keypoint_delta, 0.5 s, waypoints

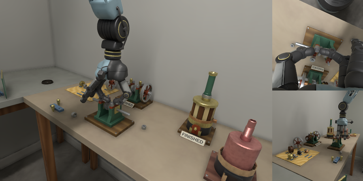R -75 276 558, 0 100 0, -95 0 30, 12, tips 0 -20 158, 30 108 170, 0 15 161, -30 109 169. Base. Camera 1253, 3 36 93, 100 -9 0

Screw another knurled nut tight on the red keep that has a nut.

R503500502472500490524500510t500504497i500494503m500492496r500489505 B500500500
